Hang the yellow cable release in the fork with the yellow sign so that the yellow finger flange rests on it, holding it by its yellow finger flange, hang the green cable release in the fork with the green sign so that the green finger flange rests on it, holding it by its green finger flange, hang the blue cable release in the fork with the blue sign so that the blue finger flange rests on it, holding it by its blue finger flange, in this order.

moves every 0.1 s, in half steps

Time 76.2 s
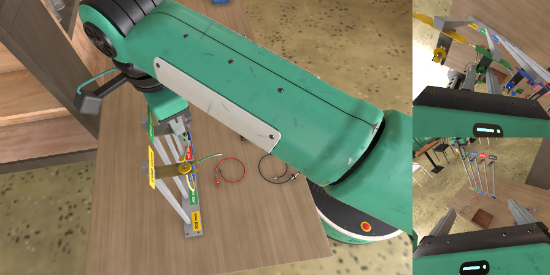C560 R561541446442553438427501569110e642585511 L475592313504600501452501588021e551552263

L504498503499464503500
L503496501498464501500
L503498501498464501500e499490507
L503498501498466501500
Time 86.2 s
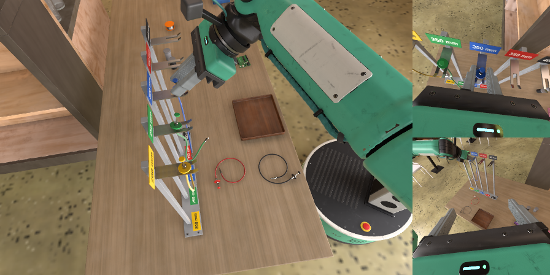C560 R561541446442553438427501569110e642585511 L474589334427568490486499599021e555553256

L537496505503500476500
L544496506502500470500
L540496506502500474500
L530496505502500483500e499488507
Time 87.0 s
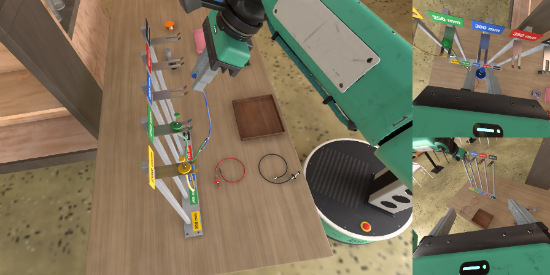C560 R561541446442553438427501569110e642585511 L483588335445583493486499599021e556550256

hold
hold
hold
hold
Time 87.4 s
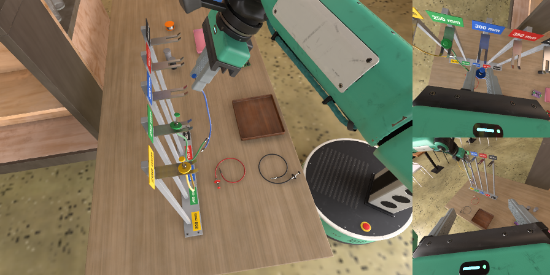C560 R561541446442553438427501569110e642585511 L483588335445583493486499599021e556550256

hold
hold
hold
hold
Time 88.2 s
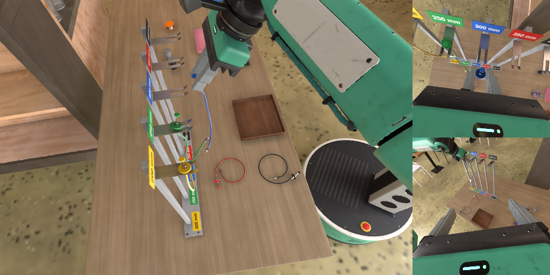C560 R561541446442553438427501569110e642585511 L483588335445583493486499599021e556550256

hold
hold
hold
hold
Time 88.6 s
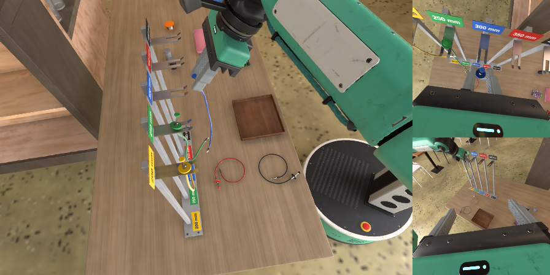C560 R561541446442553438427501569110e642585511 L483588335445583493486499599021e556550256

L496500497
L487502498500498500500
L483502498
L478500498
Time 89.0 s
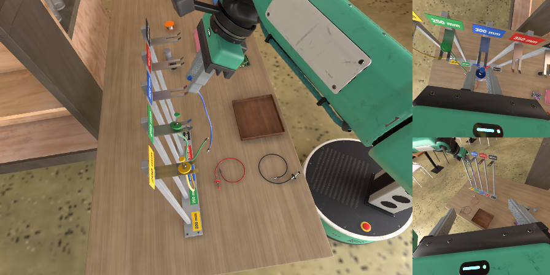C560 R561541446442553438427501569110e642585511 L480589335445583492485499599021e555550257

L476500497
L475502495
L476504497
L478504498
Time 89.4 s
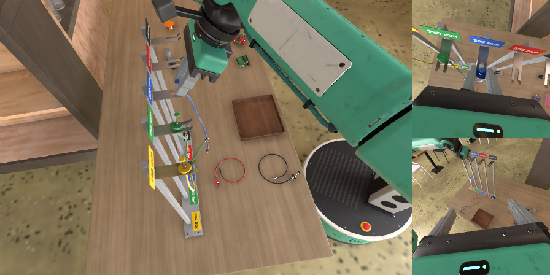C560 R561541446442553438427501569110e642585511 L474590334445583492485499599021e554551259

L485504497
L492504498
L497502499
hold
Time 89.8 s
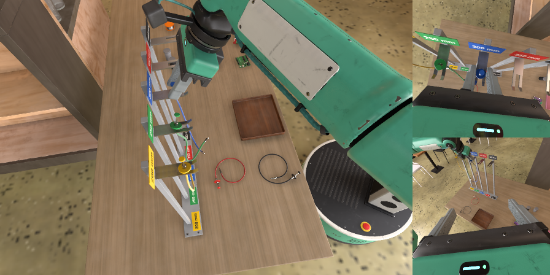C560 R561541446442553438427501569110e642585511 L471592333445583492485499599021e553551260

hold
hold
hold
hold
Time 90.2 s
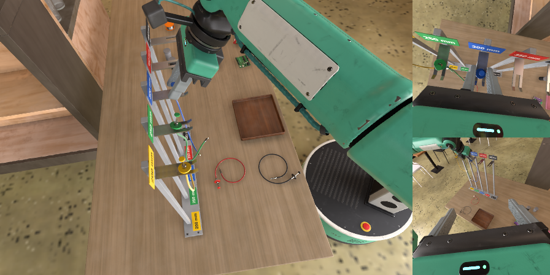C560 R561541446442553438427501569110e642585511 L471592333445583492485499599021e553551260

hold
hold
hold
hold
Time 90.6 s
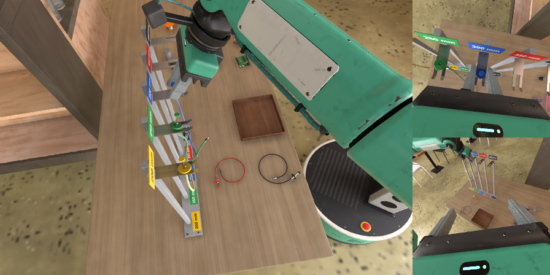C560 R561541446442553438427501569110e642585511 L471592333445583492485499599021e553551260

hold
hold
hold
hold
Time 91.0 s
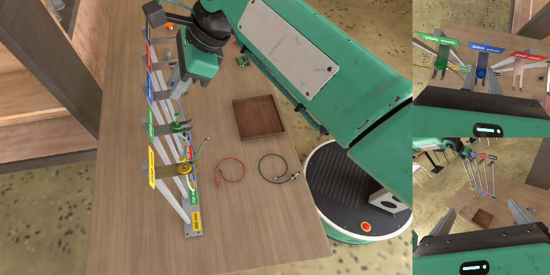C560 R561541446442553438427501569110e642585511 L471592333445583492485499599021e553551260

hold
hold
hold
hold
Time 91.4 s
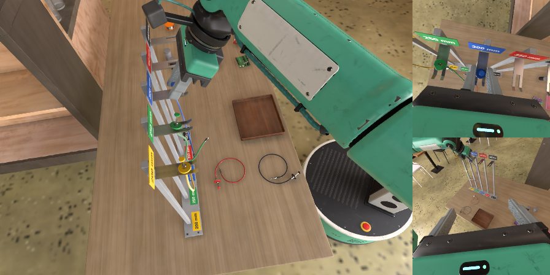C560 R561541446442553438427501569110e642585511 L471592333445583492485499599021e553551260

hold
L503496501500500500510
L503496501500500500506
hold
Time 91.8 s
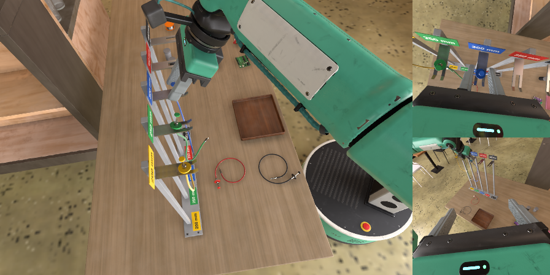C560 R561541446442553438427501569110e642585511 L471592333445583492485499599027e553551260

hold
hold
hold
L517492502498500501513
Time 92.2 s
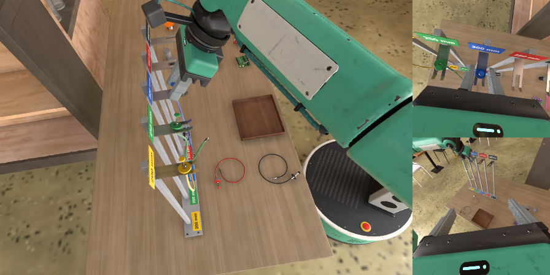C560 R561541446442553438427501569110e642585511 L471592333445583492485499599027e553551260

L530486505
L546476505e510490493
L558470508e512488489
L561462508e510488493
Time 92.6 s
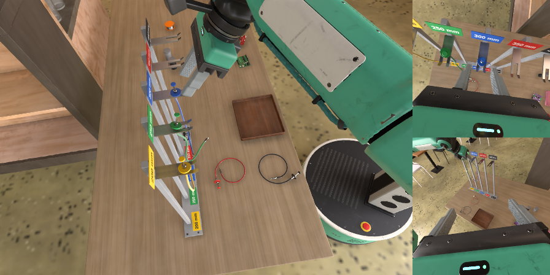C560 R561541446442553438427501569110e642585511 L480587335444583492485500599040e555550257

L558456508e509486495
L556454507e508486498
L551452507e506486499
L538460507e504484503
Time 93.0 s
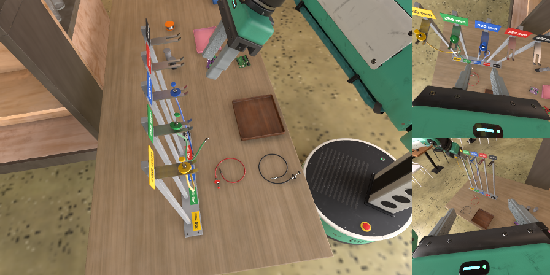C560 R561541446442553438427501569110e642585511 L492578336444583492485500599040e558547256

L525472505
L514486501
hold
hold
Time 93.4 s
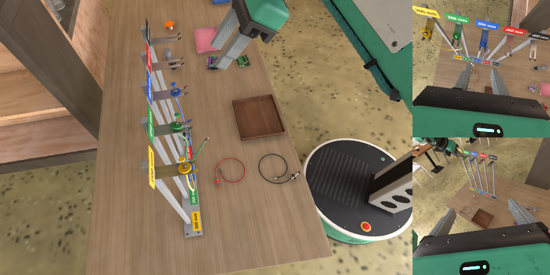C560 R561541446442553438427501569110e642585511 L495574337445583492485500599040e558545256

hold
hold
hold
hold
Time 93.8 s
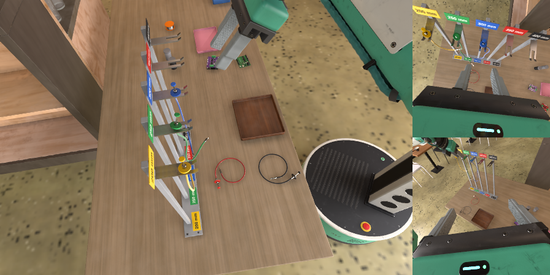C560 R561541446442553438427501569110e642585511 L495574337445583492485500599040e558545256

hold
L503498501
hold
hold
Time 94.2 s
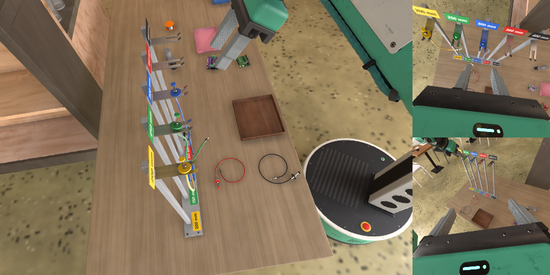C560 R561541446442553438427501569110e642585511 L495574337445583492485500599040e558545256

done
